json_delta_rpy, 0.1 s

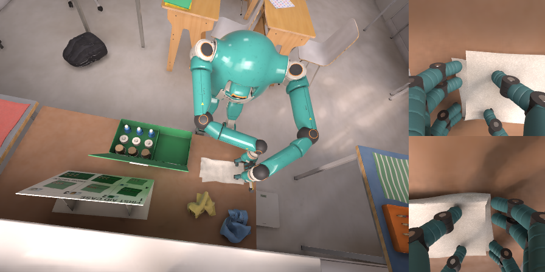R 480 111 17, 10 0 -100, -6 100 -1, 36, tips 0 -28 145, 12 25 146, -12 26 146. L 558 112 18, -10 0 -99, 7 -100 0, 37, tips 0 27 145, 12 -26 146, -12 -26 146. Base. Camera 846 -265 1028, -45 12 -89, -11 98 18

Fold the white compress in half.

{"right": {"position": {"x": 0.0, "y": -0.3, "z": -0.1}, "grip": 0.22}, "left": {"position": {"x": 0.3, "y": -0.4, "z": -0.3}, "grip": 0.22}}
